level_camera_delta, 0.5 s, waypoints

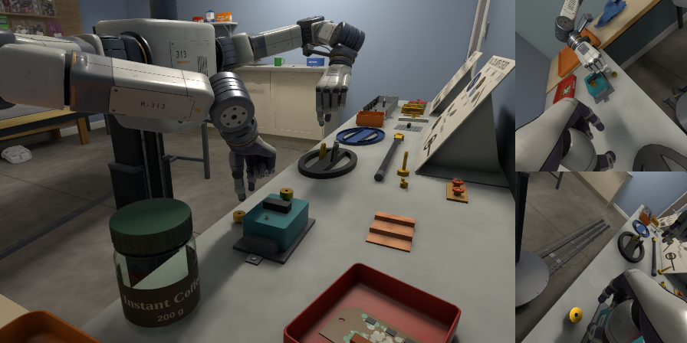R -24 277 624, 0 100 0, 35 0 94, 21, tips 15 22 124, 15 72 126, 7 44 74, -10 40 66, -22 39 60. L 175 181 861, 0 100 0, 47 0 88, 21, tips 15 -22 124, 15 -72 125, 7 -43 74, -10 -41 66, -21 -39 60. Camera 354, 0 35 93, 100 1 0

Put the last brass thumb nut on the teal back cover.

R485522502500459500501t500499500i500500500m500500500r500500500l500500499 L500500500500500500501t500501500i500500500m500500500r500500499l500500500
